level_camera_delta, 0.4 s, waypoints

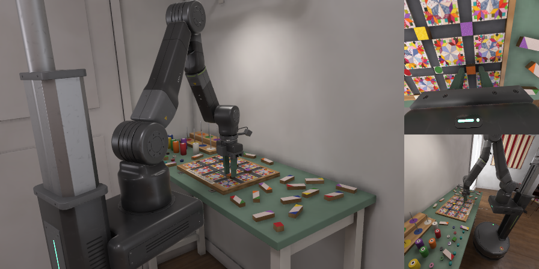R 81 442 1153, 0 100 0, 53 0 -85, 34. Base. Camera 478, -1 24 97, 100 6 0

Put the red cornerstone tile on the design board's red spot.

R535483369500513500500 B500500500
